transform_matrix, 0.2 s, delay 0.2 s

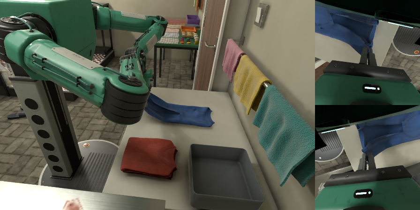R 419 -44 83, 27 0 -96, 96 0 27, 6. L 418 61 82, 28 0 -96, -96 0 -28, 4. Base. Camera 547 -779 571, -7 83 -55, 99 10 3
right matrix: 0.003 0.964 0.266 0.419 1.000 -0.003 -0.001 -0.044 0.000 0.266 -0.964 0.083; gripper: 0.006
left matrix: 0.001 -0.961 0.277 0.418 -1.000 -0.001 0.001 0.061 -0.001 -0.277 -0.961 0.082; gripper: 0.004
base: 0.000 0.000 0.000

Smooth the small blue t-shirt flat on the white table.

right matrix: 0.003 0.939 0.343 0.417 1.000 -0.003 -0.002 -0.044 -0.001 0.343 -0.939 0.119
left matrix: 0.001 -0.936 0.353 0.416 -1.000 0.000 0.004 0.060 -0.004 -0.353 -0.936 0.117; gripper: 0.000
